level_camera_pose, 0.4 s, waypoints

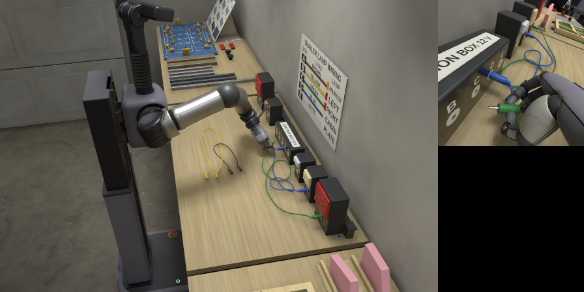R 189 995 1366, 53 85 6, 13 -1 -99, 0, tips 8 30 89, 16 45 91, 5 38 53, -9 36 47. Base. Camera 1845, -2 59 81, 100 4 0
R547749591553585506513499401000t500500500i500500500m500500500r500500500 B500500500

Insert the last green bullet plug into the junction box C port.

R524747587525597503513500401000t510523484i505477481
